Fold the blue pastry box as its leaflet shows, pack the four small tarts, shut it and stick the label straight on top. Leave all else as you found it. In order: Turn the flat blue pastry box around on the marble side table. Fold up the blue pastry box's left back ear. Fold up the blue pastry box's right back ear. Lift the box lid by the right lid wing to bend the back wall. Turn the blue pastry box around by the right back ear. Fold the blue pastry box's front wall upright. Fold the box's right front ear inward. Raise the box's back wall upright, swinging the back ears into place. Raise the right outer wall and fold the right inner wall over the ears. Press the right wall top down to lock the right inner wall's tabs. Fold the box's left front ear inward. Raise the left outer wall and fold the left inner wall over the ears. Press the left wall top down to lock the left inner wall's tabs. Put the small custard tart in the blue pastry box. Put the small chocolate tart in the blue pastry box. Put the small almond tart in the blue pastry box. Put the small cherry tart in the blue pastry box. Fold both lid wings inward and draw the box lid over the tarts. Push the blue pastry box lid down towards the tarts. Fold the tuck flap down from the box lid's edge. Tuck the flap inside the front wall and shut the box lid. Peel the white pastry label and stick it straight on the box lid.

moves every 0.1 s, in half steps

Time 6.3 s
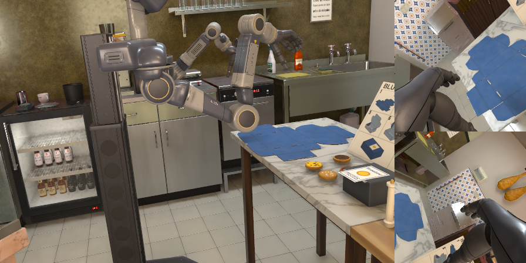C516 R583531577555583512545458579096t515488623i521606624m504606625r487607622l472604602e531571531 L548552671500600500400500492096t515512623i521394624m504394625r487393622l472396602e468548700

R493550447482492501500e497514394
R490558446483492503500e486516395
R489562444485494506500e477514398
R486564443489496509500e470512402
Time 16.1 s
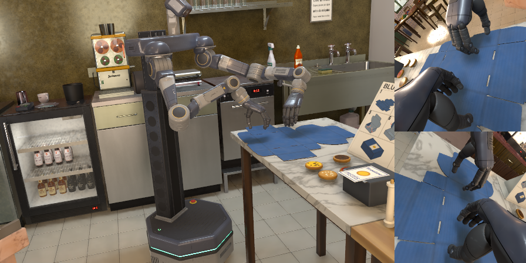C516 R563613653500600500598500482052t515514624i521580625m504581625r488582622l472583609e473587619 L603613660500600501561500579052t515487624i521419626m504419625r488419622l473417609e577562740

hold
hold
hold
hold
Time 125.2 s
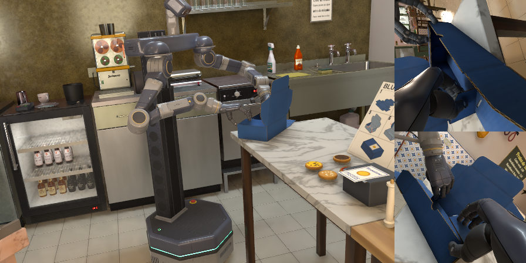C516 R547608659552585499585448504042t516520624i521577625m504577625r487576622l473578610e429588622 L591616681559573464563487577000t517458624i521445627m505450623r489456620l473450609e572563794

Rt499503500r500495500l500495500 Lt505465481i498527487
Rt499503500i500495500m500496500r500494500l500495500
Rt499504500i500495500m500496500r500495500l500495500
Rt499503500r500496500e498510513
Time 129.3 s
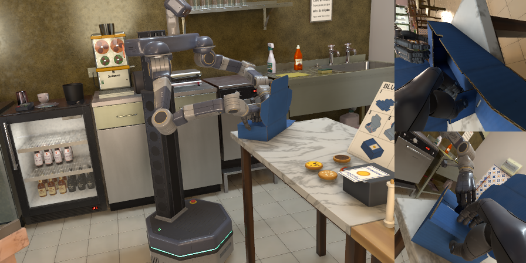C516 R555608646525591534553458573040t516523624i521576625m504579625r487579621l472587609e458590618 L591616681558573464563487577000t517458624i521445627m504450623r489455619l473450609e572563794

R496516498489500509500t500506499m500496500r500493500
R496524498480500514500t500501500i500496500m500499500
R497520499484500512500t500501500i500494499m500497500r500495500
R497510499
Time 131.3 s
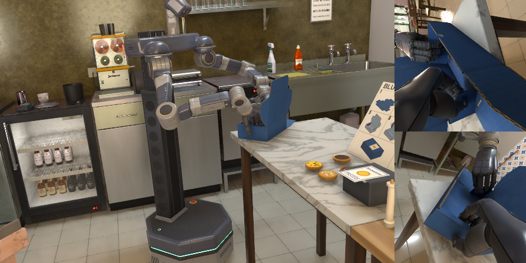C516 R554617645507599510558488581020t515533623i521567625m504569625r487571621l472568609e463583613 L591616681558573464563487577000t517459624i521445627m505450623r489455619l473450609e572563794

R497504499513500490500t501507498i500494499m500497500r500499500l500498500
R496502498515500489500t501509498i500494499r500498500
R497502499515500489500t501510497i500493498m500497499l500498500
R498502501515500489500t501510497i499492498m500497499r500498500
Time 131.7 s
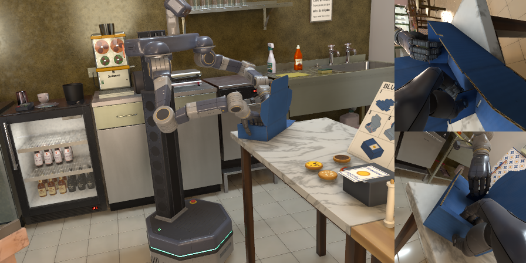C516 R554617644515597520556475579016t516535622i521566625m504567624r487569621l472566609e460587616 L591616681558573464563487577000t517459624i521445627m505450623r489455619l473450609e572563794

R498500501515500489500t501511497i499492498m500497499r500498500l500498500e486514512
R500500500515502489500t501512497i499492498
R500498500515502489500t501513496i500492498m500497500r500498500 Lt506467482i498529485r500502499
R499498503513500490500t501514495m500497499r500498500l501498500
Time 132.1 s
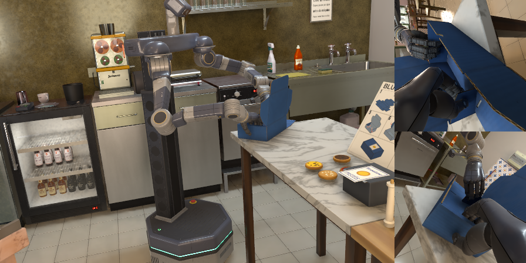C516 R554617644522593530554463575011t516537622i521562625m504564624r488567621l472566610e457590619 L591616681559573464563487577000t518459624i521445627m505450623r489455619l473450609e572562794

R500498504511500491500t501515494i500492497m500497499r500498500l501497499
R501498502509500492500t501516494i500491497m500497499r500498499
R501498502509500492500t501516494r500497499
R501498502510502494500t501517494
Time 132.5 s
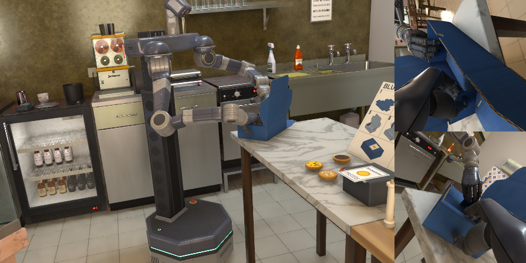C516 R553617644526589536552455573007t517539622i521560624m504561623r488564621l473566609e456593621 L591616681559573464563487577000t518459624i520445627m505450623r488455619l473450609e572562794

R503496501512502493500t501517493i499492497l500497500
R503496501511502491500t501518492m500498499r500499500
R501496502511502491500t501519492
R501496502508502493500t501520491i500492497r500499500
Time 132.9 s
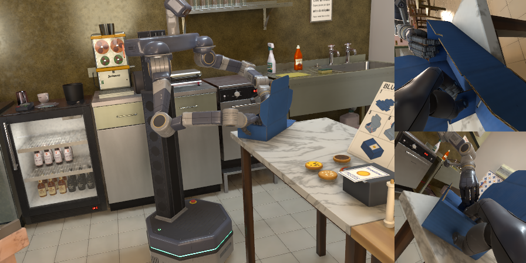C516 R553617644529586542550449570007t517538622i521560624m504561623r488563620l472567610e456594623 L591616681559573464563487577000t518459624i520445627m505450623r488455619l473450609e572562794

Rt501521491i500490497r500499500l501495499
Rt501522490m500498499r500498500
Rt501523490i499489496m500497499
R504494502495504503500t501524489r500498500
R504496502486504508500t501525489i499488496r500498500
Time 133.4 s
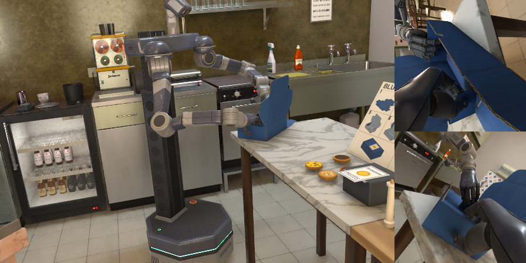C516 R553617644528587541550450571006t517539622i521560624m504560623r487561621l472566609e456594622 L591616681559573464563487577000t518459624i520445627m505450623r488455619l473450609e572562794

R502496503484502512500t501526488m500497499r500497499e505480476
R503498505482502513500t502527487i500486495m500494498
R503500505482502513500t502528486i500484494m500493498r501496499
R503498505480502514500t502529485l500497500
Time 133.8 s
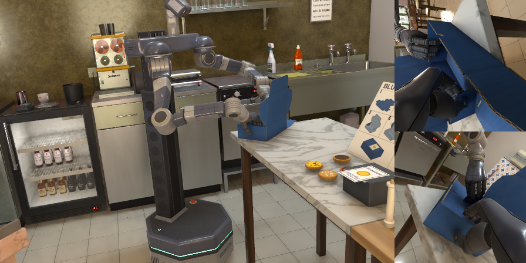C516 R553617644518595526555468577004t516540622i521559624m504560623r487560620l473564609e458589617 L591616681559573464563487577000t518459624i520445627m505450623r488455619l473450609e572563794

R503500505478502515500t502531484i499484493m501493497
R503502505478502515500i498483494m501492497
R503502505479502516500l500498500
R503504505478500517500r500497499e531464478
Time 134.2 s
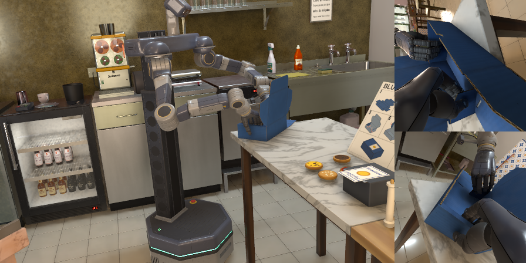C516 R554617644507599510558487581004t516540623i520558624m505559623r488559620l473561609e462583613 L591616681559573464563487577000t518459624i520445627m505450623r488455619l473450609e572563794

R505506504478500517500
R505506504478502515500t503532482i501484493l500498500
R504506502486502508500
hold
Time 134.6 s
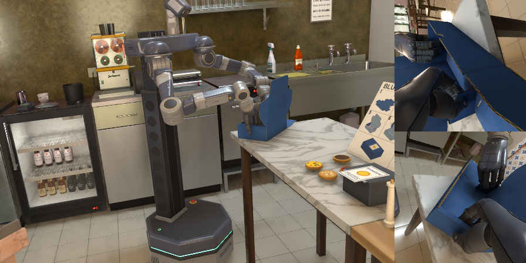C516 R554617644498600496558504581003t516539623i522557624m505557623r488558620l473559609e468577610 L591616681559573464563487577000t518459624i520445627m505450623r488455619l473450609e572563794

Rt502534481i498486494m500495498r500499500l500499500
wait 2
R500506500t501527487i500490496m500497499l500499500 Lt503482493i499515494m500503498r500501499
Rt500521491i501493498m500499500r500500501 Lt500501500i500501500m500501500r500501500
Rt499516494i501495499m500500501r500501501 Lt500501500i500499500m500499500r500498500l500498500
Rt498513495i500497499 Lr500499500l500499500
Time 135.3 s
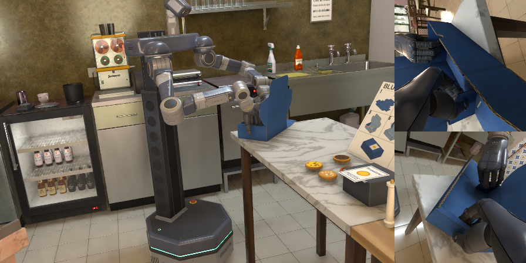C516 R554617644498600496558505581005t516538623i521558624m505558623r488559621l473558609e468577610 L591616681558573464563487577000t517461625i520444627m505450623r488455619l473450609e572563794

R500506500501500502500t498511496i500498500m499501501 Lt501500500i500499500m500498500r500498500l500498500
Rt498510496l500501500 Lt501499500m500499500
R498506501500500500500t498509497i500499500 Lt500505500i500493499m500493501r500489501l500491500
R498504501t498507498 Lt499504499i501496499m500495501r500491501
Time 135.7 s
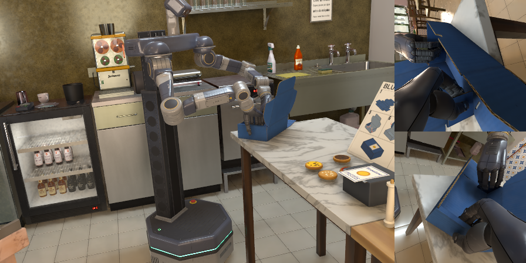C516 R554617644497600497558504581006t516539623i521559625m504560624r488559621l473558609e468577610 L591617681558574465563487577003t517463625i520442627m505446624r488451619l473446609e572563793

Lt499506499i501495499m500493501r500490501l500489500
Lt499504500i501498500r499493501
R498504501502500499500i500499500 L500498500i500499500m499497501r499494501
Rt498507498 L500494500t499501501m499498501
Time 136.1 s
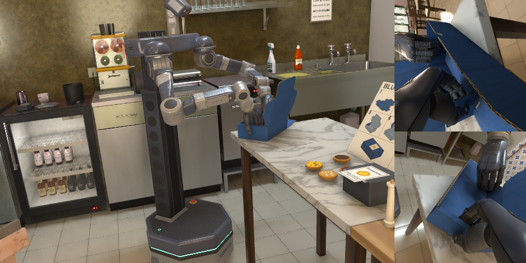C516 R554617644498600497558504581006t515538624i521559625m504560624r488559621l473559609e468577610 L591617681557574465563487577015t516469624i521438626m504440625r487439621l472436609e572563793

Rt498506498 L498492501t499500500i500501499
L498490501t499501500i500500499m500498500r500498501l500499500
L498476501
R498504501500502500500 L498458501t500503500i500497500m500497500r500497500l500497500
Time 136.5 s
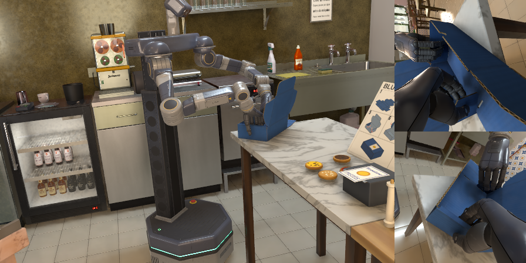C516 R554617644498600497558503581006t515538624i521560625m504560624r488559621l473559609e468577610 L591614681558574465563487577017t515470625i521438625m504438625r487437622l472435610e572561793

Rt499507498i500498500m501499500 L498438501
L496426500498498501500t500504500i500496500m500496500r500496500l500496500e512458500
R498502501502500499500 L480438497493488508500t500502500i500497500
Ri500498499 L465458495487478517500t500503500i500496500m500496500r500496500l500497500
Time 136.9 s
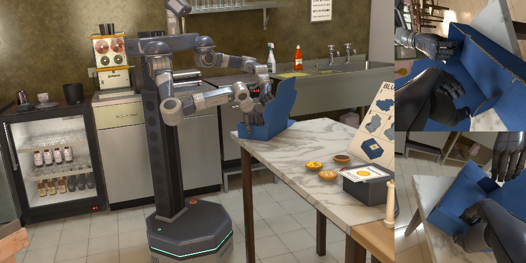C516 R554617644498600498559503581006t515538624i521559625m505560624r488559621l473559609e467578610 L589600681557575465560491579025t515473625i521434625m504434625r487433622l472431610e574555795

L450478494481470523500m500497500l500497500
L442494492478464526500t500503500i500496500m500496500r500497500l500496500
L439500491477460529500t500503500r500497500
L438498492476460530500t500504500i500497500m500497500r500496500l500497500
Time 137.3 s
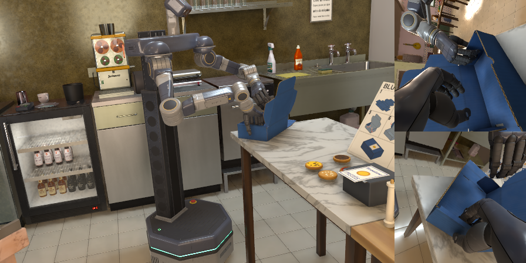C516 R554617644498600498559502581006t515539624i521559625m505560624r488559621l473559609e467578610 L577598679550580467537514592032t515476624i521430625m504429625r487429622l472427610e567569796

R499502503502500499500 L438498492476460530500t500504500i500497500m500497500l500497500
Rm500498499 L439498491476460530500t500504500i500497500m500497500r500497500l500497500
L439500491476460530500t500503500i500497500m500497500r500497500l500497500
L439500491477460529500t500503500i500496500m500497500r500496500l500497500
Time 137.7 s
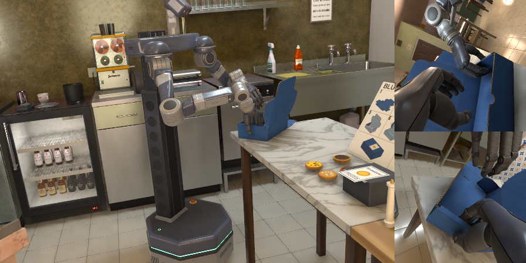C516 R554617645499600499559501581006t515539624i521560625m505560624r488560621l473559609e467578610 L564598677541584466502536593040t515481624i521426625m504426625r487425622l472423610e548595790

Rt500507498 L440500492477460529500t500503500m500497500l500496500
R498502501501502497500 L439500493477460529500t500504500i500497500m500497500r500497500
L439498493477460529500t500504500i500497500m500496500r500497500l500497500
L442500487478462526500i500497500r500497500l500497500
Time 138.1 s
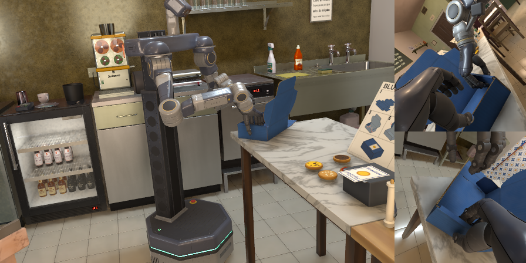C516 R554617645500600499559500581006t515539624i521560625m505560624r488560621l473559609e467579610 L550598675533587462465548580048t515485624i521422625m504422625r487421622l472419610e526607782

L451512466483472519500e476516458
L459526440490486510500e471518441
L465538423496494505500e438520432
R497502502 L469540421
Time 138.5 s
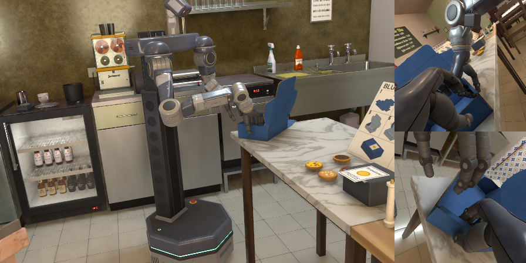C516 R554617645500600499559500581006t515539624i521560625m505560624r488560621l473559609e467579610 L540603663530586459449551570051t515486624i521420625m504420625r487419622l472417610e516611770

L479524452
Rt500506498
L501500502
hold
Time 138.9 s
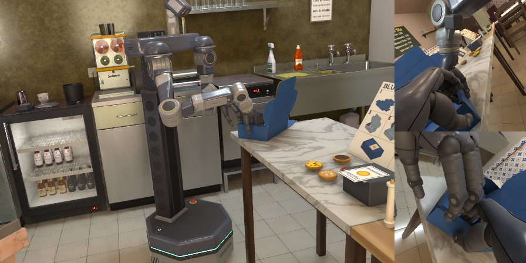C516 R554617645500600499559500581006t515539624i521560625m505560624r488560621l473559609e466579610 L538606656530586459449551570051t515486624i521420625m504420625r487419622l472417610e509612765

L501502502
L503512505500502500500
L505522509500504500500
Rm500497499 L502520508
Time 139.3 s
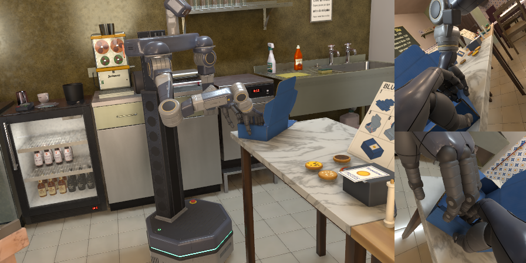C516 R554617645500600500559500581006t515539624i521560625m505560624r488560621l473559609e466579610 L538609657529586459451551571051t515486624i521420625m504420625r487419622l472417610e513612768

L500514504
L498514501
L500518500
L500520500m501503501
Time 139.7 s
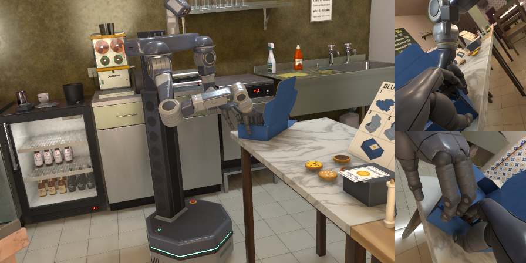C516 R554617645500600499559500580006t515539624i521560625m504560624r488560621l473559609e466579610 L538610657530585457451552570052t515486624i521420625m503417624r487419622l472417610e516611770

L502524499
L502528499m501505501
L502532499
Lm501507502
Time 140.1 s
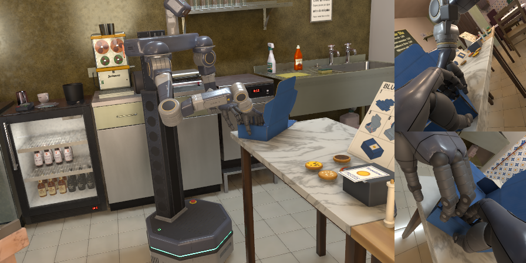C516 R554617645500600499559501580006t515539624i521560625m504560624r488560621l473559609e466579610 L538611657531584456452554569054t515486624i521420625m504415624r487419622l472417610e519611771

Lm501508502
Rt501507498 Lm501510503
Lm501510503
Lm501511503
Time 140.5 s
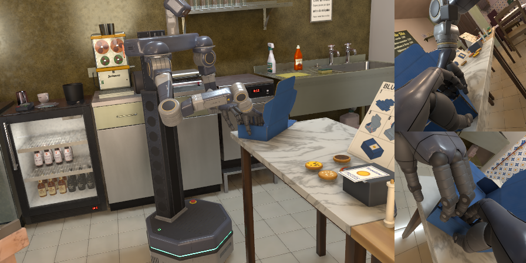C516 R554617645500600499559501580006t515539624i521560625m504560624r488560621l473559609e466579610 L538611657532584455452555569053t515486624i521420625m504416625r487419622l472417610e519611771

Lm501511502
Rt502509497i500496499 Lm501512502
Rt503517493i499492497m500494497r500498499
Rt503518493i499491497 L503532498m501512501
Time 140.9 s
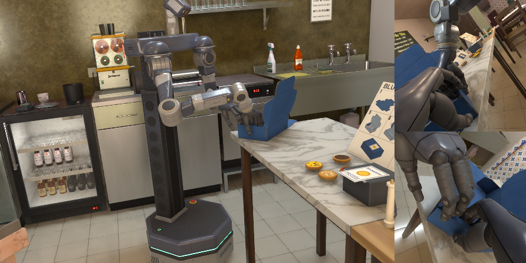C516 R554617645500600499559501580005t515539623i521560625m504560624r488560621l473559609e466579610 L538611657532584455452555569053t515486624i521420625m504417626r487419622l472417610e519611771

Rt501506498i500497499m500498499r500499500 Lm501513501
R501500502t500498500i501501500m500501500r500501500l500501500 L502534496
Rt500498500i500502500m500502500r500502500l500502500 Lm501514500
Ri500501500m500501500r500501500l500501500
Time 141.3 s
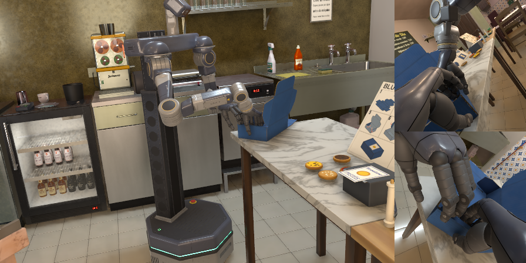C516 R554617645500600499559501580009t515537624i521560625m504560624r488560621l473560609e467579610 L538611657532583455453555568053t515486624i521420625m504417626r487419622l472417610e519611771

Rt500499500i500502500m500502500r500502500l500502500 L503536498m501515500
Rt500498500i500502500m500502500r500502500l500503500
Rt501498500m501500500r500502500 Lm500516500
Rt501497500i500502500m500501500r500503500l500503500 Lm500517499
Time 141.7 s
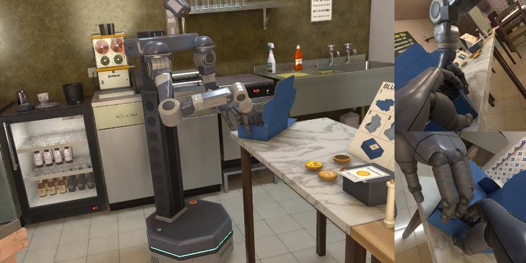C516 R554617645500600499559500580013t515535624i521563625m504562624r488563621l473563609e466579610 L538611657532583454453556568053t515486624i521420625m504416626r487419622l472417610e520611772

Rt500494500i500503500m500502501r500503500l500505500 L503536498m500518499
Rm499503501r500503500l500505500
Rt500496501m500503501 L503538498m501519498
hold
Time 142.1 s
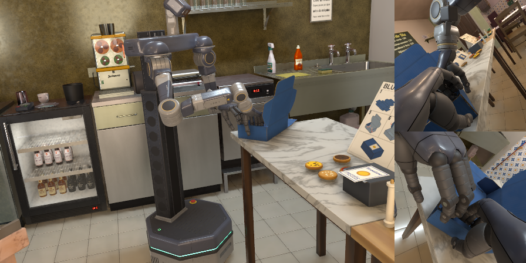C516 R554617645500600499559500580021t515529624i521565625m504565625r488566621l473568609e466579610 L538611657532583454453556568053t515486624i521420625m504416626r487419622l472417610e520611772

Lm501520498
Rt500499500 L503536498m500521498
hold
Lm501522497
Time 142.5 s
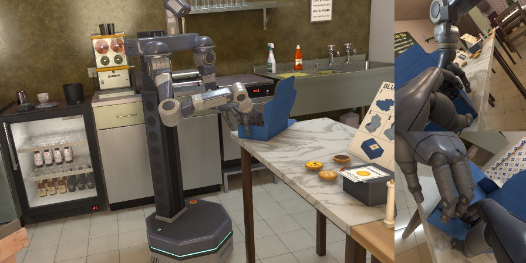C516 R554617645500600499559500580023t515528625i521566625m504566625r488566621l473569609e466579610 L538611657532583454453556568053t515486624i521420625m504416625r487419622l472417610e520611772

hold
Lm501523497
hold
R502502499 Lm500524497
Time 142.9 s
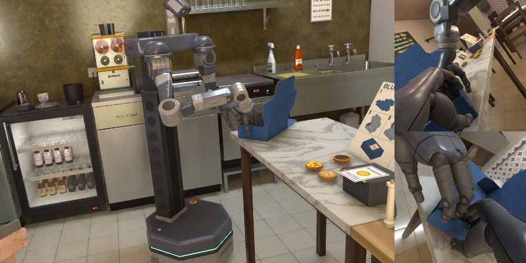C516 R554617645500600499559500580023t515527624i521566625m504566625r488566621l473569609e466579610 L538611657532583454453556568053t515486624i521420625m504417625r487419622l472417610e520611772

hold
hold
R502500499t500499500i500501500m500501500r500501500l500501500 L502530499m501525497
R502498499502502499500t500498500i500502500m500502500r500502500l500502500 L503524498
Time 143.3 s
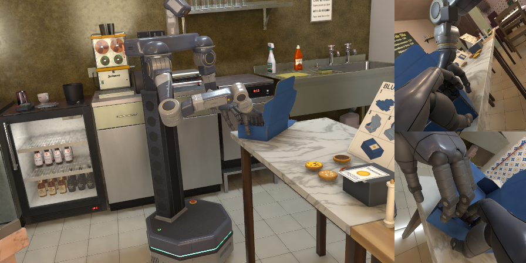C516 R554617645500600499559500580024t515527625i521566625m504566625r488567621l473569609e467579611 L538611657532583455453556569053t515486624i521420625m504417625r487419622l472417610e519611771

R501496502 L503518498m501525496
R499496503t500498500i500502500m500502500r500502500l500502500 L502516499
R499496503 L500512500
R499492503500502500500 L498504501
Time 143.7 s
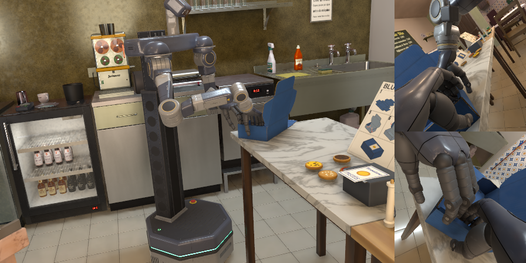C516 R554617645500600500560500580028t515525625i521568625m504568625r488569621l473571609e466579610 L539609656531584456452554570050t515486624i521420625m504423626r487419622l472417610e516612770

R499480503 L498488504m501519495
R498468501i500501500m500501500r500501500 L498470508m501515495
R498460504e509476488 L504462523
R498456504t500498500i500502500m500502500r500502500l500502500 L514462545m499487503
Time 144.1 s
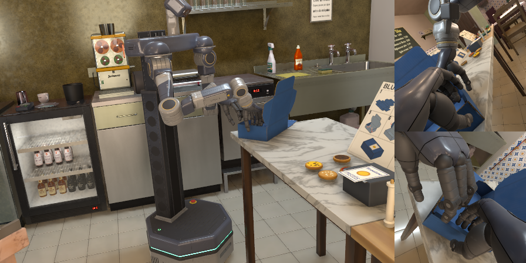C516 R554611645501600500561499579030t515525624i521569625m504569625r488570621l473571609e467576609 L539604658529586458451551571041t515486624i521420625m505441621r487419622l472417610e512612767

R499450503 L523468569m499483504e575486551
R503444505t500496500i500504500m500504500r500504500l500504500 L531474583m499483503e600468579
R513454518t501496500i500504500m500504500r500504500l500504500 L541480587500502500500m500490501e599450598
R523474533498502501500t501496500l500504500 L548484583500506500500e581434610
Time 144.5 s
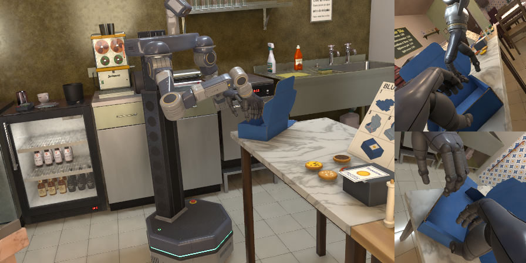C516 R555600646501600500561500579037t515521624i521573625m504573625r487574621l473575609e470571607 L546598675529586458452551571050t515486624i521420625m504421625r487419622l472417610e532605784

R531490547500504500500t500493500i500507500m500507500r500507500l500507500 L556486578499508498500
R537500553500504500500t500496500i500503500m500503500r500503500l500503500 L563486574499508498500
R533516546500504500500t500492500i500507500m500507500r500507500l500505500 L567488573497508499500
R524530535l500504500 L567488570497510499500
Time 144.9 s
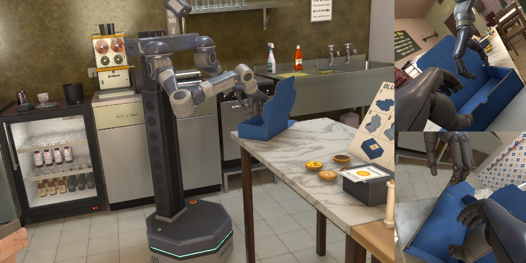C516 R563600657500600500563500577049t515515625i521578625m504579625r487579621l473581609e479570609 L560595691527585455457552573051t515486624i521420625m504420625r487419622l472417610e540584810

R511548519t500496500l500504500e507518512 L566490571499510498500
R503562505l500502500e493524511 L565496566498510497500t500499500r500502500l500503500
R497568499l500501500e487532514 L563522554496510498500t501493499i500503500m500502500
R497566499e487530514 L559546540497510499500t500498500i500502500m500503500l500501500
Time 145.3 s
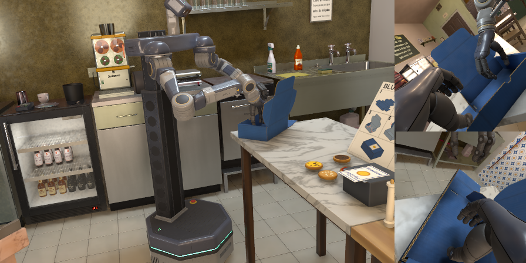C516 R565612659500600500563500577057t515511625i521582625m504582625r487583621l473585609e479575612 L575596705524584452463554575049t515484624i521420625m504420625r487421622l472419610e539558826

R497540499 L535536521t500493499i500504500l500501500
R497512499 L510512506499502498500t500502500i500501500m500501500
R497500499
Li500499500
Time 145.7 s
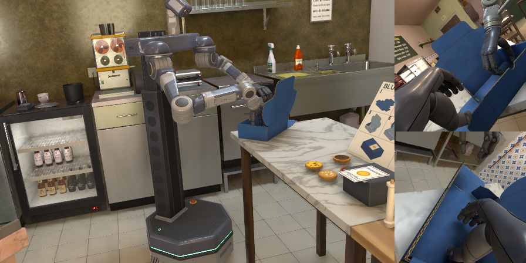C516 R565618659500600500563500577057t515511624i521582625m504582625r487583621l473585609e478577613 L580600708523584450465555576045t515483624i521423625m504422625r487421622l472420610e539555827

L496498500
hold
R497498499
R496496500
hold
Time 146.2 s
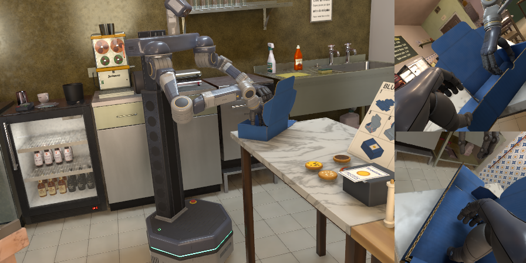C516 R565618659500600500563500577057t515511624i521582625m504582625r487583621l473585609e478577613 L580600708523584450465555576046t515484624i521422625m504422625r487421622l472420610e539555827

hold
hold
R498516501 L501510497
R498532501 L502522496
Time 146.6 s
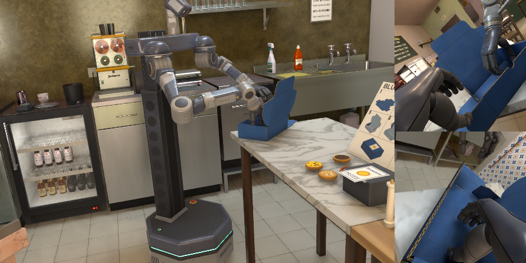C516 R564620659500600500563500577057t515511624i521582625m504582625r487583621l473585609e478578613 L580602708523584450465555576046t515484624i521422625m504422625r487421622l472420610e539556827

R498528501 L502526496
R498518501 L502524496
R497514499 L502524496
R497518499 L504524495500502500500
